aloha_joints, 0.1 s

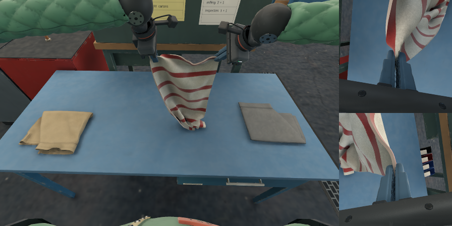R joints 116 61 -114 133 69 -51 -14, 676 -183 1197, 55 34 -76, 82 -1 58, 3. L joints 96 42 -86 126 75 -83 -7, 670 52 1200, 39 -15 -91, -92 2 -39, 4. Torso joints 766. Base. Head 0 50. Camera 140 -2 1520, 64 0 -77, 0 -100 0
[1.667, 0.733, -1.506, 2.205, 1.312, -1.442, -0.126, 0.04, 2.030, 1.067, -1.984, 2.324, 1.198, -0.895, -0.252, 0.02, 0.766, 0.000, 0.000, 0.000, 0.001, 0.872]

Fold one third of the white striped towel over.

[1.713, 0.750, -1.471, 2.225, 1.328, -1.469, -0.129, 0.00, 2.090, 1.046, -1.945, 2.307, 1.348, -0.944, -0.294, 0.00, 0.766, 0.000, 0.000, 0.000, 0.001, 0.872]
